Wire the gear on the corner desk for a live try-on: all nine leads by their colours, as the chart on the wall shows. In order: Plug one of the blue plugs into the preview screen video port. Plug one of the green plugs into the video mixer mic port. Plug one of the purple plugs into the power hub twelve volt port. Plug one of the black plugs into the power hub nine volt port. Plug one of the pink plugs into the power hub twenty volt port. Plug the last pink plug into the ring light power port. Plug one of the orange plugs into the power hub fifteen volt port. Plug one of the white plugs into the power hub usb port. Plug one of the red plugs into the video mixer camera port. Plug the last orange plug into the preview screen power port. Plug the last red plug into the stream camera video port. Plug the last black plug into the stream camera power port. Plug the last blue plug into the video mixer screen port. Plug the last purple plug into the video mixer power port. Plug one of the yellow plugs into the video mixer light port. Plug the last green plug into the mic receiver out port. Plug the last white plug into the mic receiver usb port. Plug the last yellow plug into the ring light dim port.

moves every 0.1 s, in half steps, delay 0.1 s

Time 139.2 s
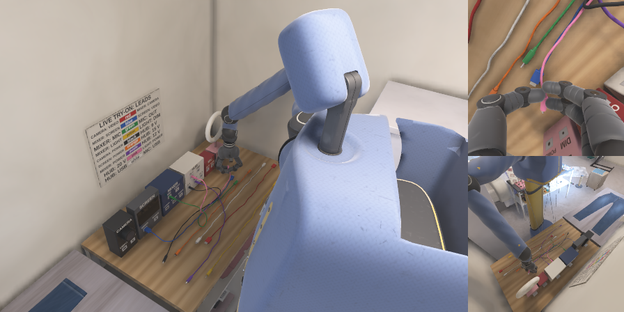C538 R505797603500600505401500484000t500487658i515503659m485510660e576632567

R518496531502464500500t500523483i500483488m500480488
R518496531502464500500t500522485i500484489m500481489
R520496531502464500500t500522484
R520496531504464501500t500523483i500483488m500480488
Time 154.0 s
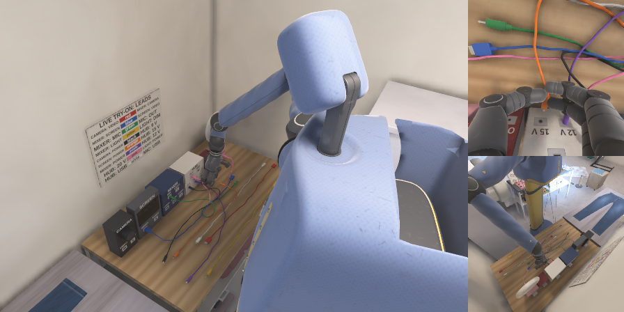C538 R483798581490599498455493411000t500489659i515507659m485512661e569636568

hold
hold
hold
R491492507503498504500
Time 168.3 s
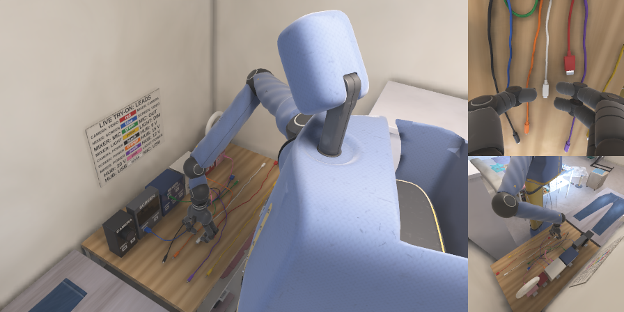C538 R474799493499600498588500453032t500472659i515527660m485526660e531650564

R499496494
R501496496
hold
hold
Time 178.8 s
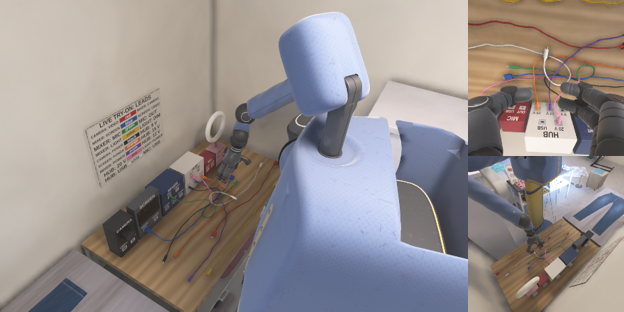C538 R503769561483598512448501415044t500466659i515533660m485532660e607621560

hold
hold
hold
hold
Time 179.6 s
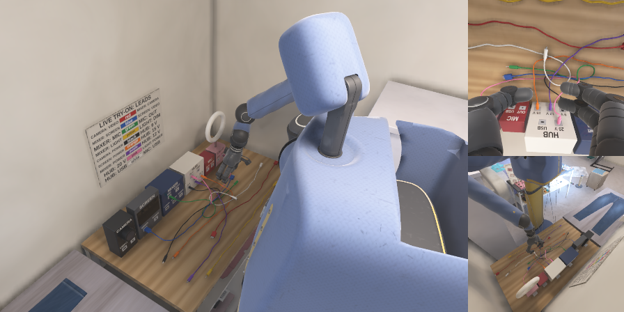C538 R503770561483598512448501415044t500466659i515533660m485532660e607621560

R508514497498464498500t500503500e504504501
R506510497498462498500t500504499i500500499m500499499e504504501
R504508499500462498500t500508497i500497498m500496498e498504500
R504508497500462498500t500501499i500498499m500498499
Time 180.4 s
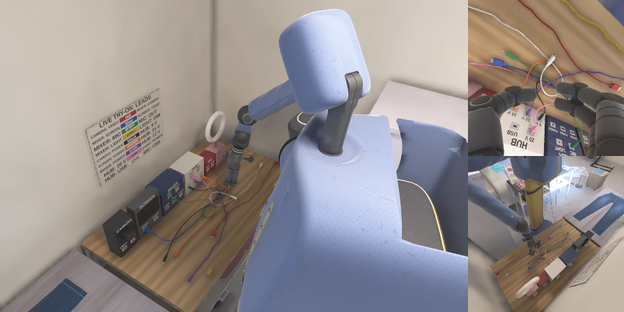C538 R505775561482598501497501400030t500473657i515525659m485525659e606622560

R506508497500462498500t500499501
R506506497501462496500
R506506497501462496500
R505508495502462498500
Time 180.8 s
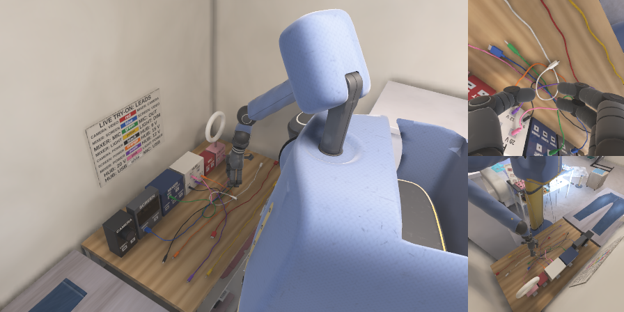C538 R507778560485599496529500404035t500470659i515528660m485528660e603622561

R504508497502462498500
R506508497502462498500
R506508497500464498500
R506508497500464498500
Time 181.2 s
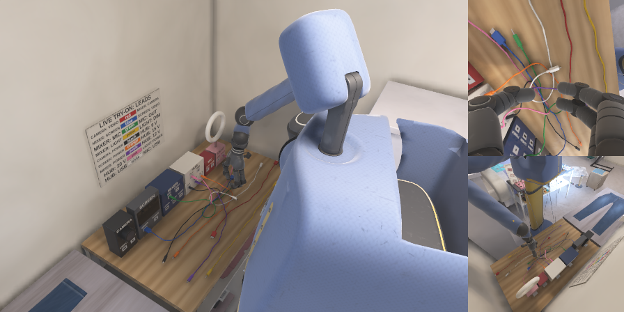C538 R508780560487599493552501415035t500470659i515528660m485528660e601623562

R504506497502462498500
R504506497502462498500
R506508497502462498500
R506508497502462498500
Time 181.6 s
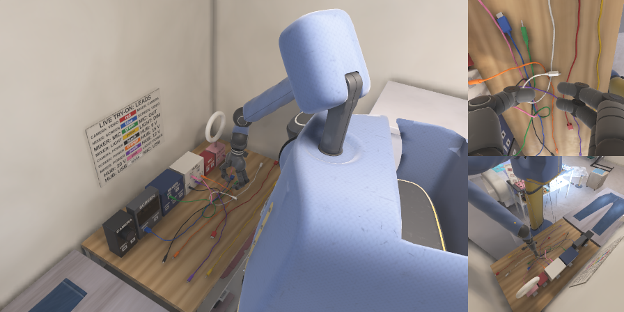C538 R509783560491599491576500435035t500470659i515528660m485528660e597624563

R507508495502462498500
R504508497502462498500
R504508497504464499500
R506508497504464501500
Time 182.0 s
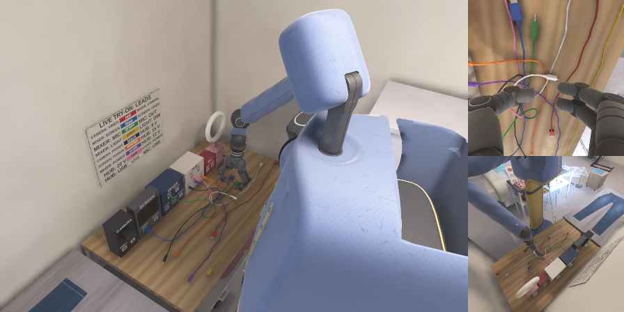C538 R510785560495599490590500456035t500470659i515528660m485528660e595625563

R506508497502462500500
R504506497502462498500
R503506494504462499500
R505508495504462501500
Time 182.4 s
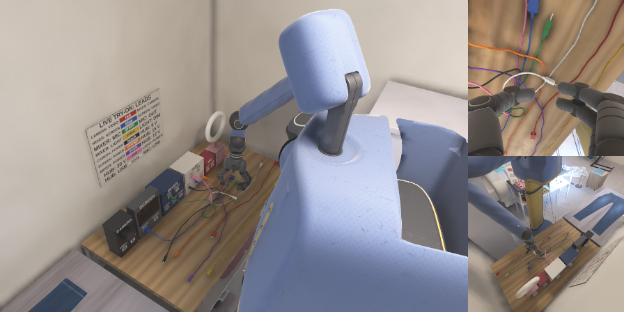C538 R511787559498600491598501483035t500470659i515528660m485528660e592626564

R504510497502462500500
R504508499502464500500
R502508496502464500500
R501508496504462501500
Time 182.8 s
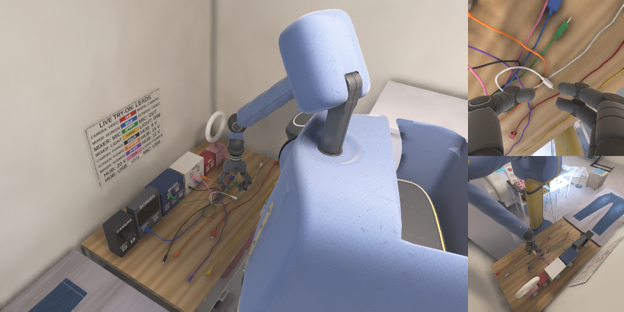C538 R512790559500600492599501511035t500470659i515528660m485528660e590628565

R501508496504462501500
R502508496502462500500
R502510496502462500500
R502510498504464502500
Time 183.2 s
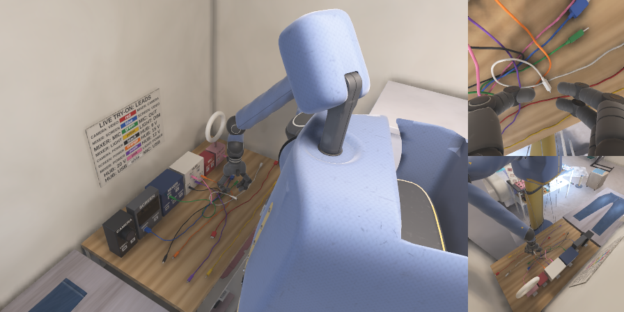C538 R512792559502600494592501539035t500470659i515528660m485528660e588629565

R502508498504462502500
R502508496502462500500
R501508496502462500500
R500510498502464502500
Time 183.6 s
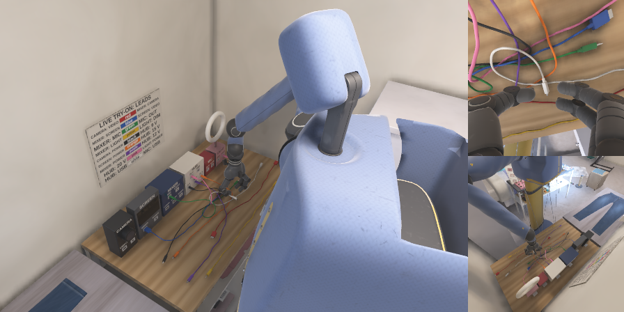C538 R512795559502600497576500566035t500470659i515528660m485528660e586630566

R500512498502468502500
R501512496502474502500
R500508498502482502500
R502504498500490500500
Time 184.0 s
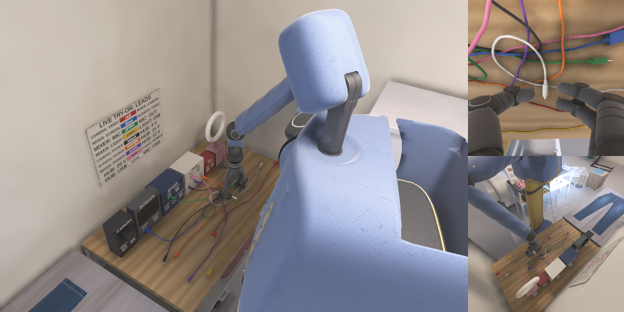C538 R512798559502600498560501580035t500470659i515528660m485528660e585631566

R502500498500496500500
hold
hold
hold
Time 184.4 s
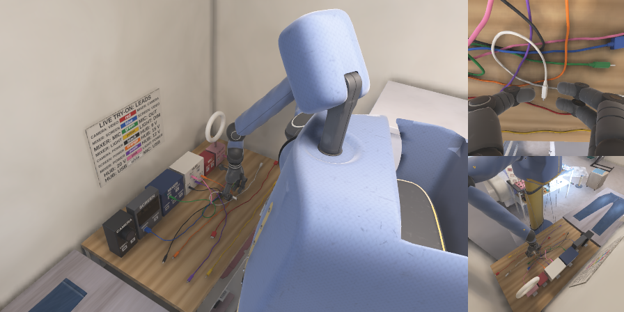C538 R512799559501600498557501582035t500470659i515528660m485528660e584632566

R509508491t500506500i500496500m500496500
R514518486
R512524487i500496500m500496500
R505522495t500498500i500500501m500500501
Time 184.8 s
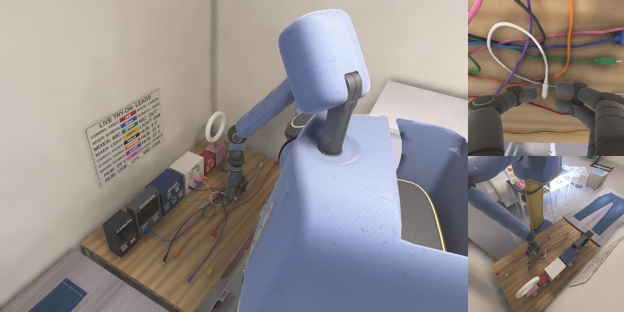C538 R514802557502600498557501582026t500476658i515524660m485525660e583633566

R501520496t500503498i500496499m500496499
R501516496t500501500i500498500m500497500
R500508498t500506498i500494498m500494498
R500502500t500513494i500488495m500489495
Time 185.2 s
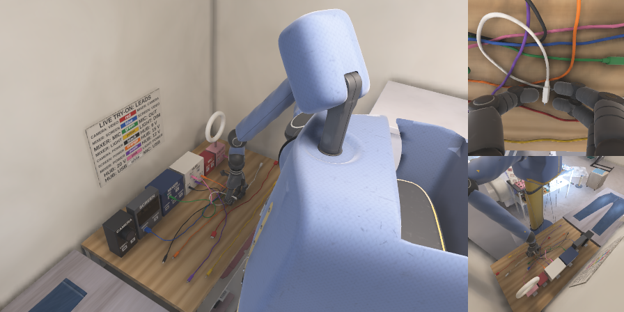C538 R514806557502600498557501582021t500477658i515521659m485521659e581635566

R494500503t500502499i500498500m500498499
R489498509t500496502i500504502m500503502
R489498507t500491505
R496502501t500493504i500506503
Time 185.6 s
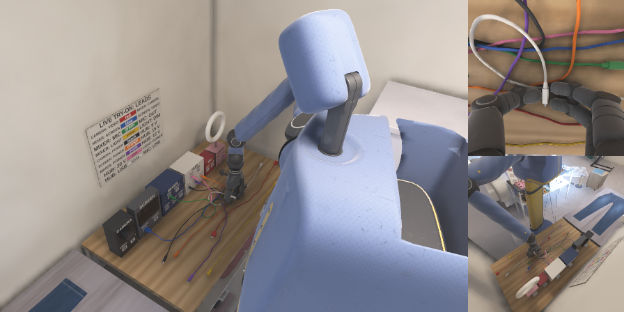C538 R512807559501600498557501582016t500480657i515518658m485519659e580635566

Rt500495503m500503502
Rt500495503i500505503
Rt500495503m500503502
Rt500495503i500505503m500504502
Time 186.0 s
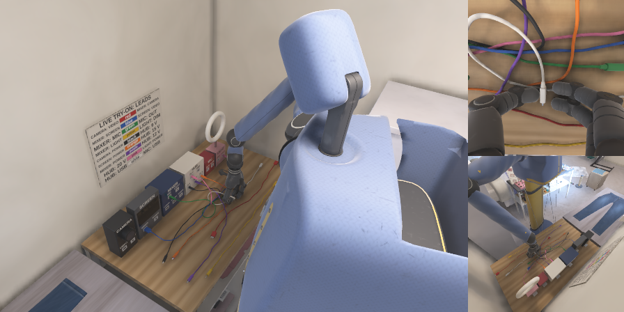C538 R512807559501600498557501582020t500478658i515520659m485520659e580635566

R501504496t500495503i500505503
Ri500505504m500504502
Rt500495503i500505504
Ri500506504
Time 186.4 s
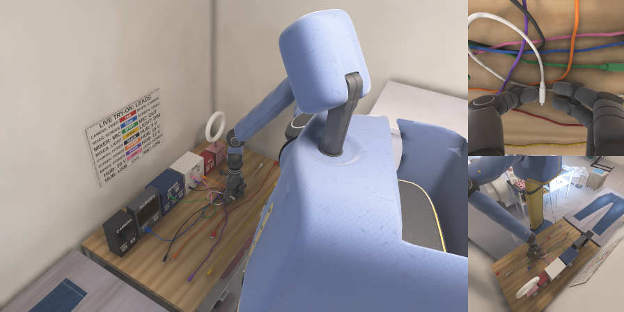C538 R512806559501600498557501582022t500477658i515521659m485521660e580635566

Rm500503502
hold
hold
R500502498t500500502i500502503m500500502
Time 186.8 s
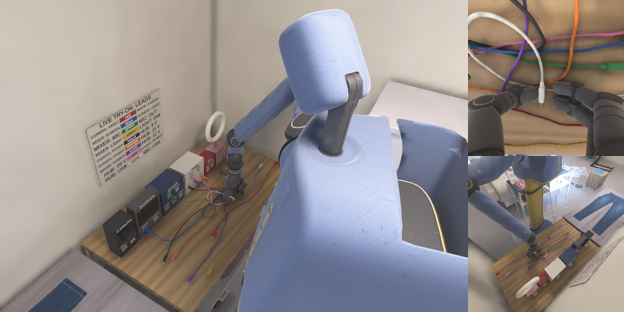C538 R512806559501600498557501582023t500476659i515521659m485522660e580635566

R500500498t500504501i500497502m500496501
Rt500505500i500496500m500495500
Rt500505499i500495499m500494499
Rt500504500i500495500m500494500
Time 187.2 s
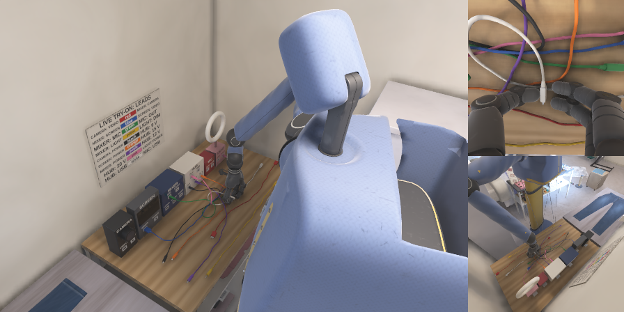C538 R512806559501600498557501582017t500479659i515519660m485518660e580635566

Rt500503500i500495500m500495500
Rt500503500m500495500
R502500496t500504500i500495500m500495500
Rt500504500m500495500
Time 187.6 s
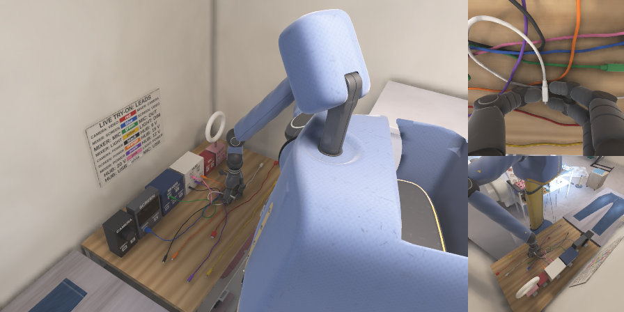C538 R511806559501600498557501582008t500483659i515514660m485513660e580635566

Rt500499500i500496500m500499500
Rt500501499i500499500m500499499
Rt500503498i500498499m500497498
Rt500505498i500498499m500496498
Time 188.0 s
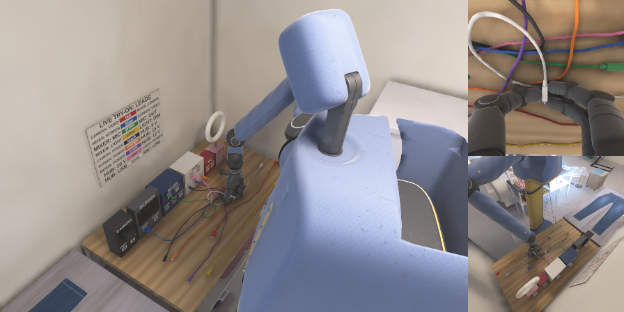C538 R512806559501600498557501582006t500483659i515512660m485511660e580635566

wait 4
R501498496
R501494496
R501488496
R500480498
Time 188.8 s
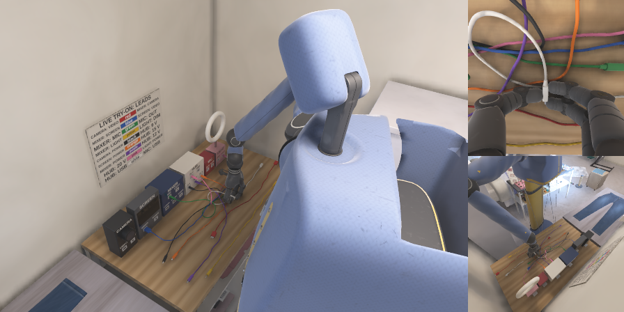C538 R512806559501600498557501582004t500485658i515512660m485511660e580635566

R502476498t500502499m500497499
R502474498
R502476498
R501484496
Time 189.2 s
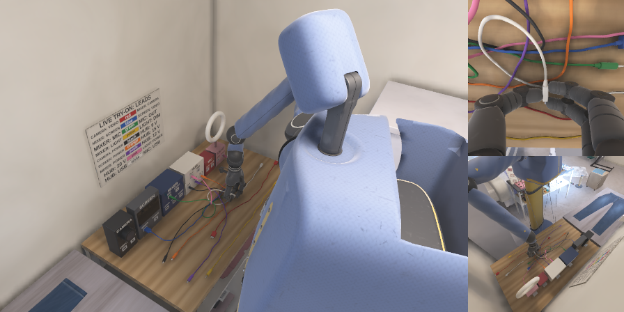C538 R512802559501600498557501582004t500485658i515512660m485511660e582633566

hold
hold
hold
R502492498500514498500t500506497i500495498m500494497
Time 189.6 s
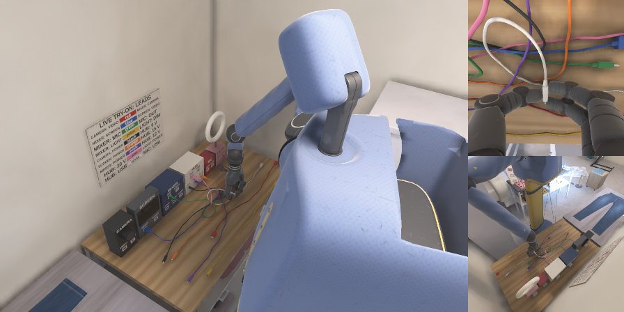C538 R512800559501600498557501582004t500484658i515512660m485511660e583633566

R502486498500528498500t500512493i500491495m500490494
R500486498501536496500t500516490i500487493m500486492
R500488498499538496500t500518489i500486492m500485491
R500490498499538496500t500519488i500485491m500483490
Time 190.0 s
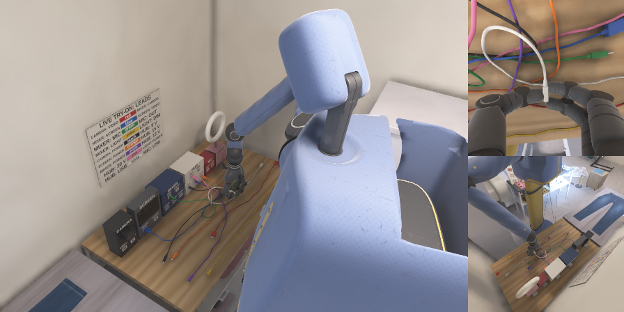C538 R512799559503600498572499569001t500486657i515511659m485510659e583632566

R500490498499538496500t500520486i500483490m500482489
R500490498499538496500
R500490500499540496500
R498490500499538496500
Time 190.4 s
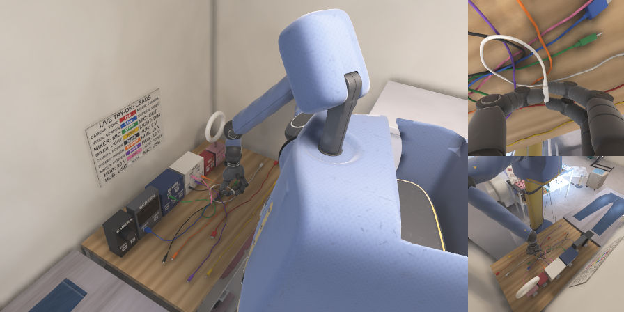C538 R512797559505600495589498546001t500487657i515510659m485510659e583632566

R500490498496538498500
R500490498496538498500
R500490500496538498500
R498490500496538498500
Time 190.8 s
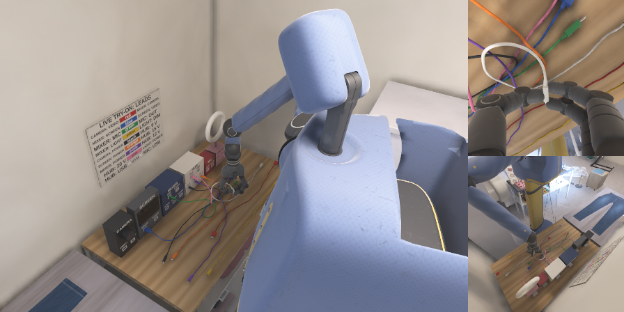C538 R511795559505599491599496515001t500487657i515510659m485510659e583632566

R498490500496540498500
R498490498496538498500
R498492500496538498500
R496492499496538498500
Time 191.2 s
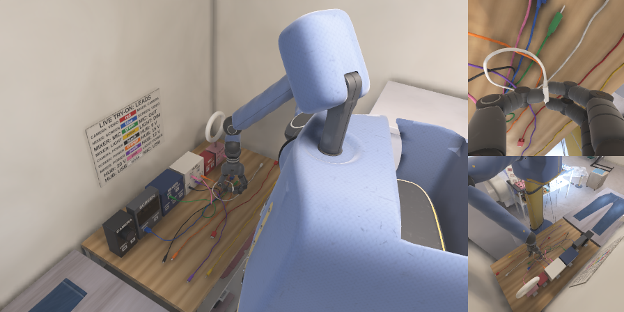C538 R511794559504599487599494490001t500487657i515510659m485510659e584631566

R496490499496538499500
R498490500496538499500
R500490500496538499500
R498492498496538499500
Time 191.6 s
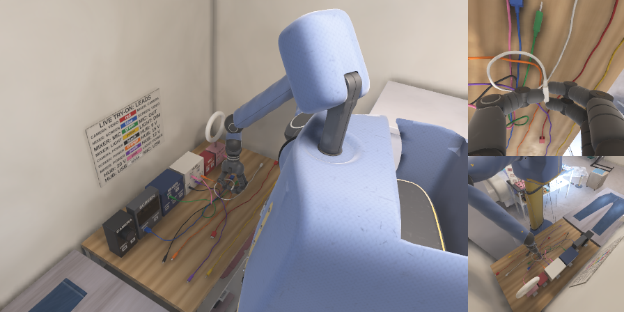C538 R510793559501599483591492459001t500487657i515510659m485510659e586630565

R498492498496538499500
R498492498496538501500
R498490500496538501500
R500490500496538501500
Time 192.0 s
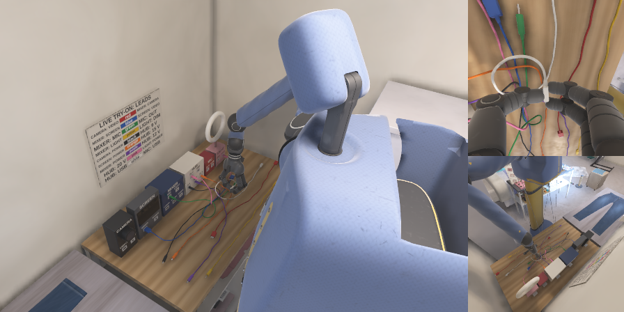C538 R509792559496598481578491438001t500487657i515510659m485510659e588629565

R498490498496538501500
R498492498496538501500
R498492498498538502500
R498490498498538504500
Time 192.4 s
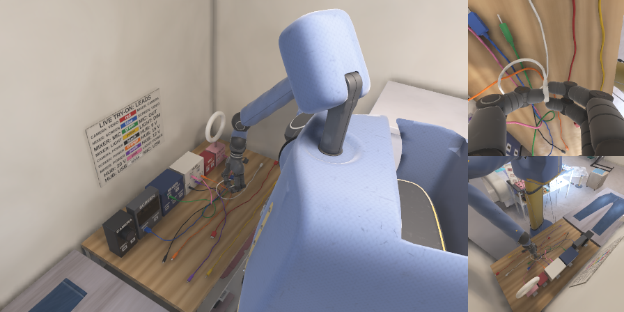C538 R508791560489597480555489417001t500487657i515510659m485510659e592626564

R498490498496538503500
R498490498496538503500
R498492500498538504500
R500492498498538504500
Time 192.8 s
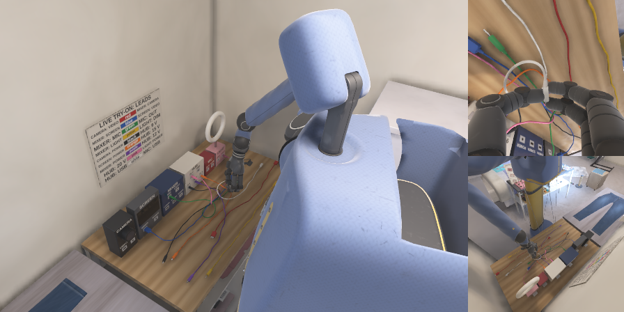C538 R507789560483597481532488406001t500487657i515510659m485510659e595624564

R501490496498538504500
R498490498498538504500
R498490498498538504500
R498492498498538504500
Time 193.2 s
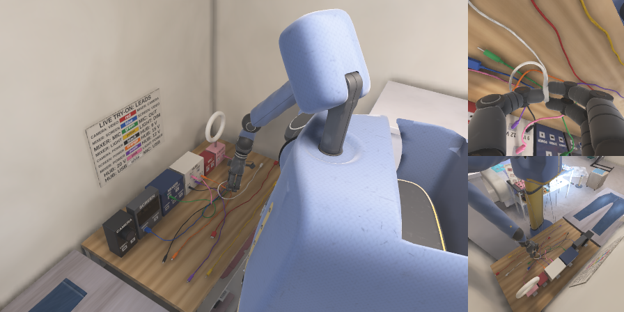C538 R506788560475596486501486401001t500487657i515510659m485510659e599621562

R500492498499538506500
R500492498499538506500
R499490496499538504500
R499490496499538504500
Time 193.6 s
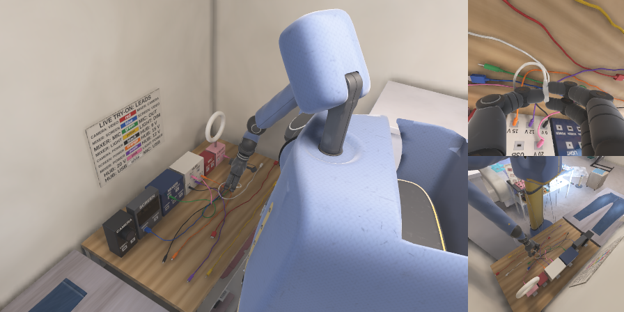C538 R506787560470595492477485404001t500487657i515510659m485510659e601619562

R498490498499538506500
R498488498499534506500
R498488498499528504500
R499490496500520502500
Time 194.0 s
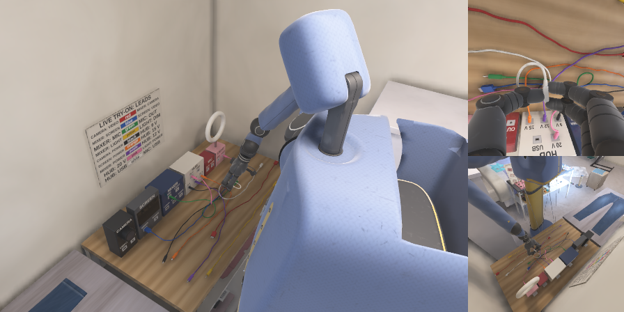C538 R505785560466594501453483413001t500487657i515510659m485510659e603618561

R499494496502512502500
hold
R500496498500502500500
hold
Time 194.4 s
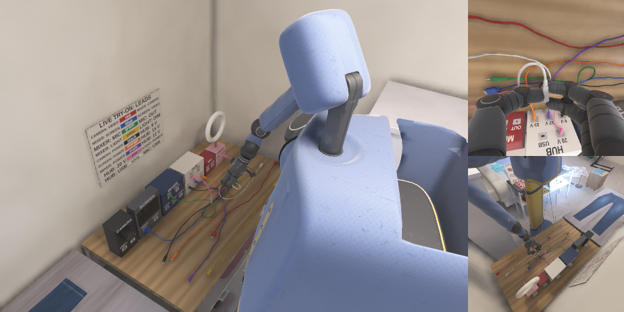C538 R505785560465594504447483417001t500487657i515510659m485510659e603617561

hold
Rt500519488i500483489
hold
hold
R503484494500492498500
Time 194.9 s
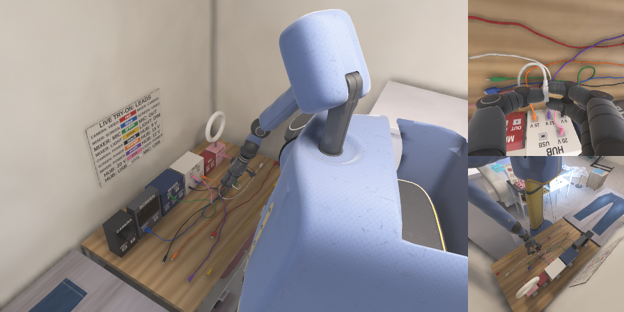C538 R505784560465594503446483417001t500487657i515510659m485510659e603617561

R505468491498484498500
R508452485499478496500
R507444481499474496500
R505446480499474496500
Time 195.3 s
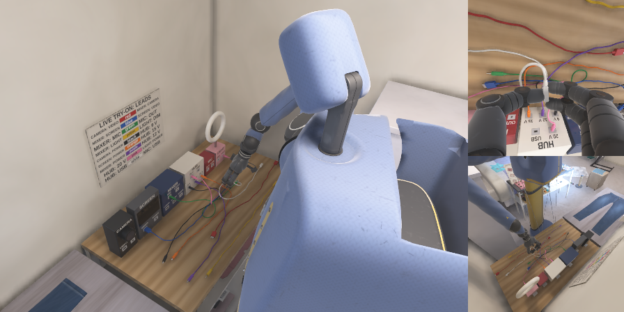C538 R506776557467594498459484410001t500487657i515510659m485510659e608613559

R502454482499478496500
R501458480497478496500
R501460478499478496500
R498466469499478496500
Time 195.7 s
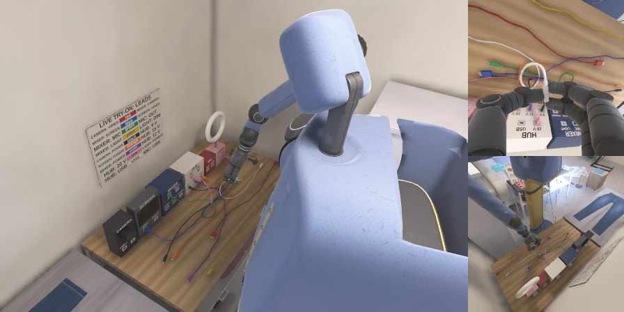C538 R506767554471595491474483405001t500487657i515510659m485510659e611609557

R493472459499476496500
R488476456499474496500
R488480456499474496500
R486490454499476496500
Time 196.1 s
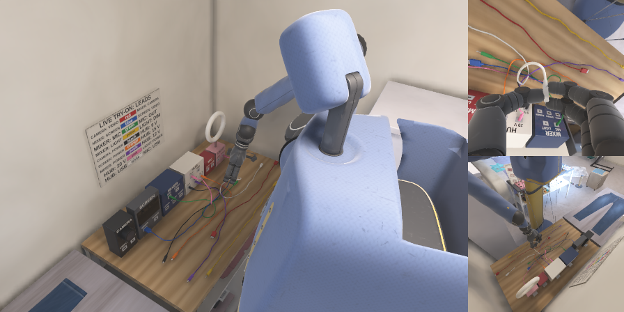C538 R504762545476596486491483402001t500487657i515510659m485510659e609610558

R482498453501476494500
R480502451501476494500
R480502451501476496500
R480506453501476496500
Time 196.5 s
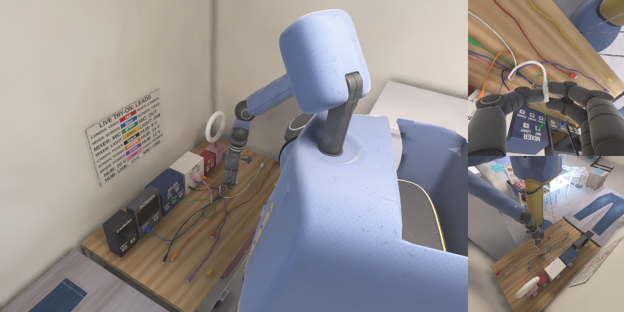C538 R500763537481597482506483402001t500487657i515510659m485510659e604613560

R482510455501476494500m500481488
R480510453501476494500
R480510455501476496500
R482514455501476496500
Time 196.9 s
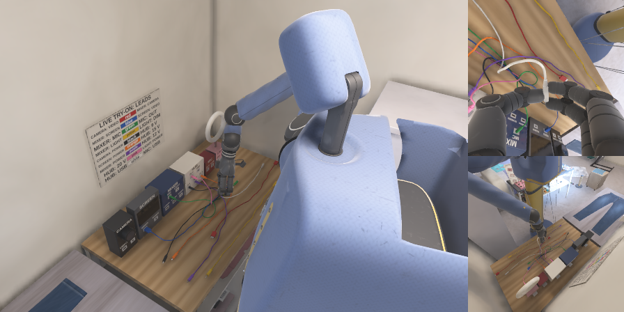C538 R496766526489597480525483405000t500487657i515510659m485509659e594622564

R480516455501476496500
R479518457502476496500
R479518459502476496500
R481520459502476496500
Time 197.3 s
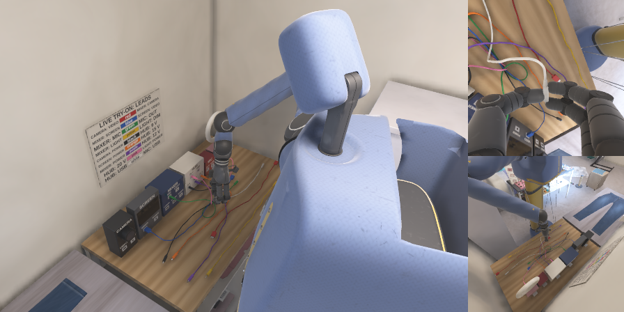C538 R492770518494598479540483410000t500487657i515510659m485509659e586629566

R481522459503476494500
R481524459503476494500e441536506
R479524459502476496500e437538502
R479524463504476497500
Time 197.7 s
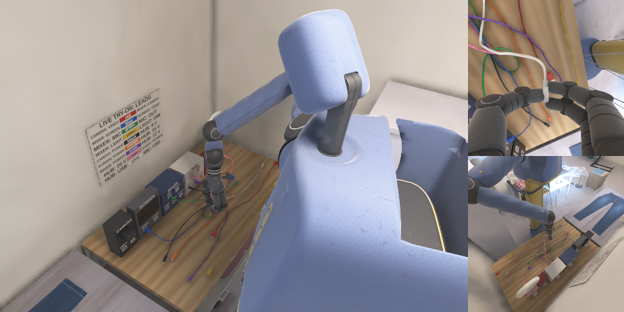C538 R487775510501598480555483418000t500487657i515510659m485509659e574638567

R483528461504476497500
R481526461504476497500
R481526461502476496500
R479526463502476498500
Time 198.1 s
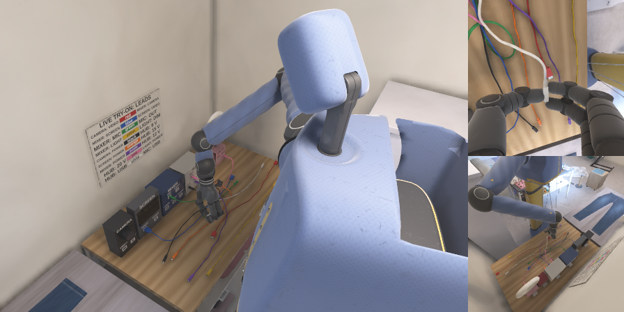C538 R483781502507598483568483429000t500487657i515510659m485509659e561647567

R479528463504476499500
R481526461504476497500
R479528459504476497500
R472538448504480499500
